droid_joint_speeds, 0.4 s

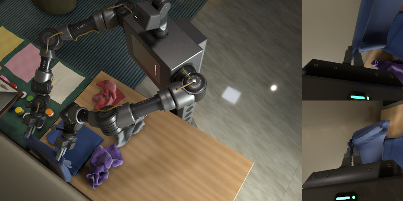R joints 86 22 -123 69 -10 -18 27, 784 -166 1070, 74 27 -62, -58 -21 -79, 8. L joints 84 -12 -119 55 -66 -42 92, 711 35 1069, 74 27 -61, -58 -21 -79, 8. Torso joints 934. Base. Camera 548 658 2482, -25 -38 -89, -81 59 -3

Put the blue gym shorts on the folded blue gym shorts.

[-0.17, 0.04, 0.05, -0.01, 0.12, -0.06, -0.14, 0.93, -0.20, -0.01, 0.08, -0.09, 0.07, -0.19, -0.11, 0.95, 0.000, 0.000, 0.000, 0.000]
